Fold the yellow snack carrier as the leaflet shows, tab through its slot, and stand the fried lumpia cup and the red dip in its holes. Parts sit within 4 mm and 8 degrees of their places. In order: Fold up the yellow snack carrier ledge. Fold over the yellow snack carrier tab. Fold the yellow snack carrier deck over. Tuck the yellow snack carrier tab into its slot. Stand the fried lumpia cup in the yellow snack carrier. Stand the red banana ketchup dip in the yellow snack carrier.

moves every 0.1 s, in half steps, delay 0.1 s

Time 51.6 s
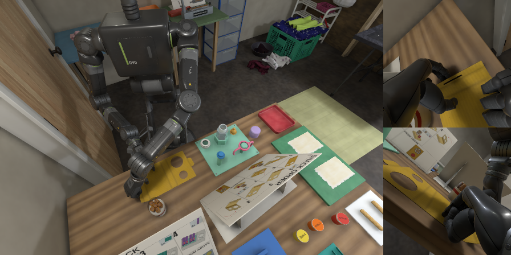C554 R442701333529581449550442436000t521544580i517550625m506543575r490540567l478538560e359671427 L433695309519597512582477553045t515483624i523423626m506424626r490460567l478461559e490628375

L502502496496504506500t500492500i500509500m500509500
R498514498 L502502492494506510500t500488500i500512500m500512500
L502502494493504512500t500489500i500513500m500512500
L500502496493502512500t500491500i500506500m500500499
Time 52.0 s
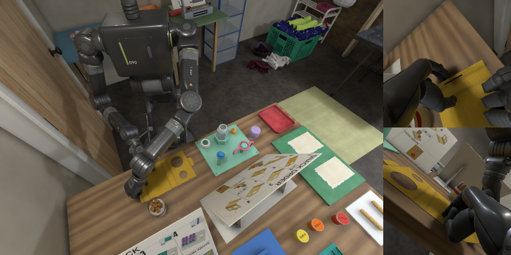C554 R442701333530581449550442436000t521544580i517550625m506543575r490540567l478538560e359671427 L433696308516598510584481551029t515476624i524431626m506431626r490460567l478461559e491629375

L500504496493500512500t500497500i500504499
L500502496493500512500t500497500i500502500
L500502496493500514500t500494498i499505499m500507499r500500499
L500502496493500514500t502480492i498511496m499515496r500500497l501499498
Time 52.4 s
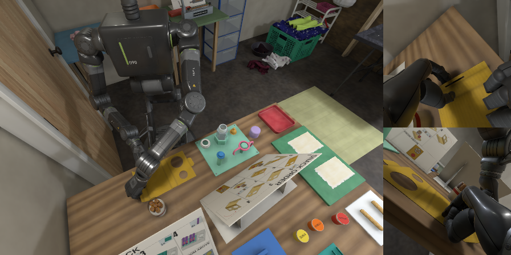C554 R442701333530581449550442436000t521544580i517550625m506543575r490540567l478538560e359671427 L432696307507600504585492551018t516469624i524439625m506432625r490460567l478461559e495632377

L500502498493500512500t504468484i497518492m499521492l501499497
L500502498493500512500t503476488i498514494m499514494r500500497
L498500496491500512500t501487495i499510497m500507498r500500497l501500498
L498500496491500512500t500495498i500505498m500503499r500500497l500500498
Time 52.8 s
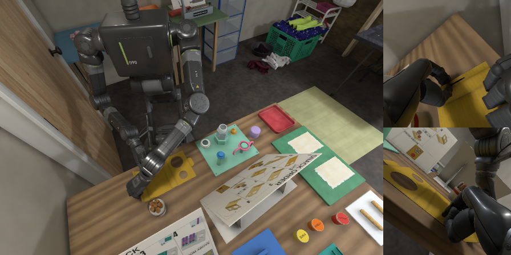C554 R442701333529581449550442436000t521544580i517551625m506543575r490540567l478538560e359671427 L432697307498600499586503551000t516456620i522446623m506444622r490460563l479461556e499636379

L500500496493500514500t500498499i500503499m500501499r500500497l500500498
L502502498493500514500t499501501i500501500m500499500r500500497l500500498
L502504498494500510500t499504502i500499501m500498501r500500497l500499498
L502506498496500506500t499503502i500501500m500500501r500499498l500499498
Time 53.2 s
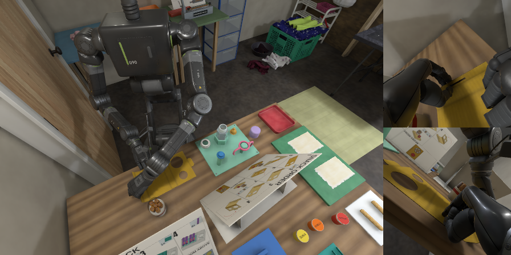C554 R442701333529581449550442436000t521544580i517551625m506543575r490540567l478538560e359671427 L431697306488599493585514551000t516458621i523445624m506443623r491460560l479460554e502639382

L502510498t499503502l500499499
Ri500502500 L500514498t499504501m500501500r499498500l500500501
L500516498t499505501i500501500r499499502l500500502
L502516498m500500499r500500503l500501503
